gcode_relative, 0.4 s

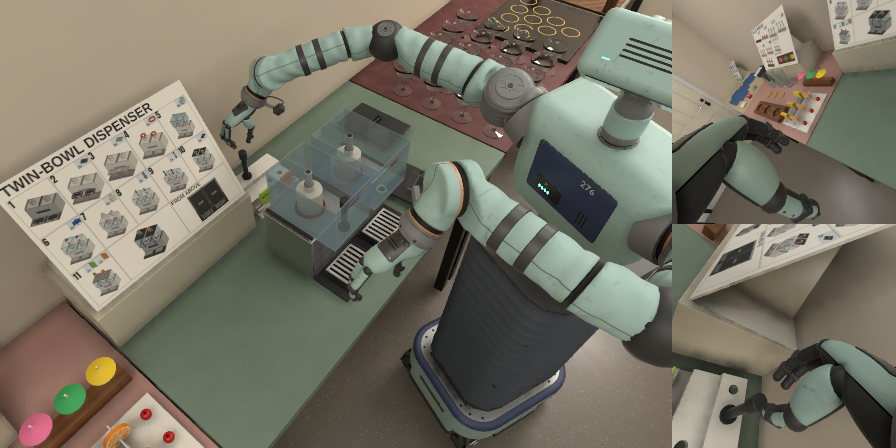R 565 -607 970, 0 0 -100, 99 -12 0, 26, tips 12 20 104, 20 59 105, 5 59 105. L 542 18 1162, 1 0 -100, -100 -4 -1, 65, tips 13 0 105, 20 -78 106, 6 -78 105. Base. Camera 788 335 1807, -29 -55 -78, -88 47 1

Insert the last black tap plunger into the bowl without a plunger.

T1 G91 G1 X-0.2 Y-4.8 Z-9.1 A0.2 B0.0 C-0.2 S26.4
